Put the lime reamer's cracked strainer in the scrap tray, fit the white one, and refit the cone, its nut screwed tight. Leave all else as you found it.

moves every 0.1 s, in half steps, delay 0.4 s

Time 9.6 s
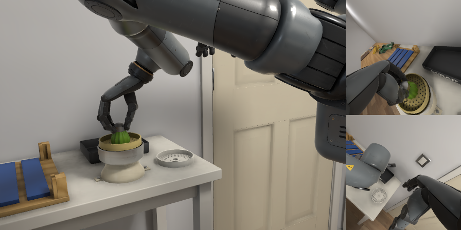C512 R525506457500600500444500583096t517487622i529606623m506607625r482607621e611470490 L461551453500600501592500538018t515468622i525433624m506434624r486439621e479478372

L498504504498464499500t500502500i500499500m500498500r500497500
L499500502501486498500t501502500i500499500m500498500r500497500e507496514
Lt501506500i500496500m500496500r499494500
L500498500500520500500t502511500i501492500m500492500r499490500
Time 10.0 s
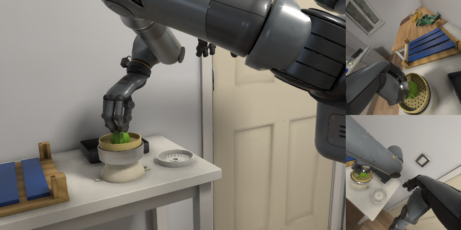C512 R525506458500600500444500583096t517487622i529606623m506607625r482607621e611470490 L461552454500600500551500586022t514470623i526431625m506432624r486438621e482477390

L500500500500548500500t501508500i501494500m500495500
L501500498500578500500t501504501i500498500m500499500
L503498497500600500500i500503500m500502500
L503498497502610501500
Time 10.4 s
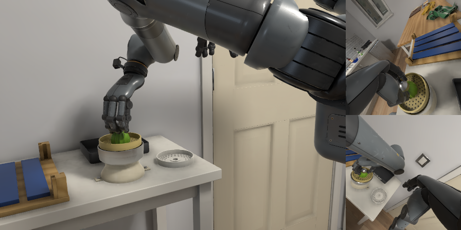C512 R525506458500600500444500583096t517487622i529606623m506607625r482607621e611470490 L461552454500600500551500586033t515476623i526427625m506427624r485431621e483476391

L503500497503612499500i500502500
L503500497503614499500
L502500496502612501500e504520390
L502500496502614501500
